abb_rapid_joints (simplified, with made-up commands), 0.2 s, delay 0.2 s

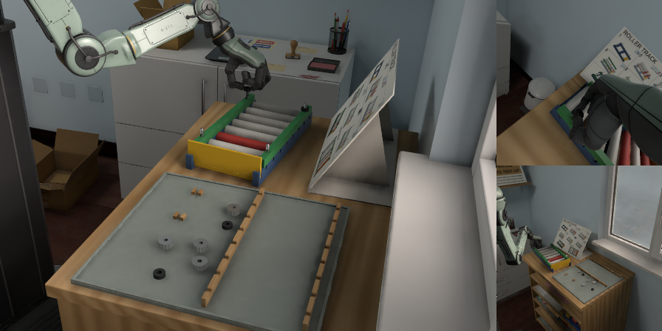R joints -65 17 91 -22 -78 36, 390 520 86, 1 0 -100, 89 46 0, 8, tips 22 35 128, 24 73 131, 8 52 87, -14 48 77. Torso joints 758. Base. Camera 1153 -718 668, -45 74 -49, 84 54 4
MoveAbsJ [-64.9,17.2,90.8,-22.2,-77.9,36.2], v10, fine, tool0;
g_MoveTo 7.9;
Set_thumb [22.0,35.4,128.3];
Set_index [23.8,72.6,131.0];
Set_middle [8.2,52.3,86.9];
Set_ring [-13.7,48.3,77.2];
Set_torso [757.7];
Set_base [0.0,0.0,0.0];

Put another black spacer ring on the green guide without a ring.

MoveAbsJ [-64.9,17.0,89.8,-22.3,-76.8,36.7], v30, fine, tool0;
g_MoveTo 6.8;
Set_thumb [22.0,36.0,127.9];
Set_index [23.9,71.3,130.5];
Set_ring [-13.7,48.3,77.1];
Set_base [-0.1,0.0,0.0];
